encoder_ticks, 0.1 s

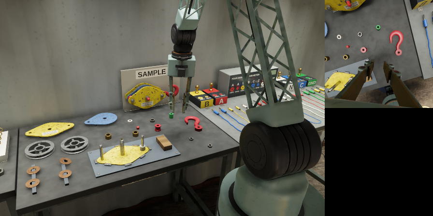R joints 95 28 123 3 30 18, -20 -611 151, 3 0 -100, -90 45 -2, 38. Torso joints 147. Camera 520 376 694, -38 -82 -44, -91 42 1
3134,2367,3443,2080,2386,2258,38,147

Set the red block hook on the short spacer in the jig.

3182,2382,3410,2052,2400,2314,38,147
